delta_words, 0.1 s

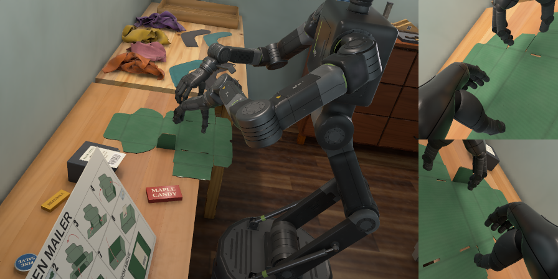R 21 700 1359, -11 99 -10, -74 -15 -66, 54, tips 15 12 125, 21 81 125, 4 81 125, -12 82 122, -27 84 109. L 34 701 1203, -5 100 4, 87 6 -50, 80, tips 15 1 125, 21 -94 125, 4 -94 125, -12 -95 122, -28 -95 107. Base. Camera 1580, 7 53 84, 99 -13 0

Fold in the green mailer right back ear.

R left 23 up 4 away 27 tipnear 5 ccw 8 tipleft 5 close 1t500501500i499500500m500501500r500500500 L right 42 down 31 away 26 tipnear 2 ccw 13 tipright 3t500500500i500500500m500500500r500500500l500500500 B500500500
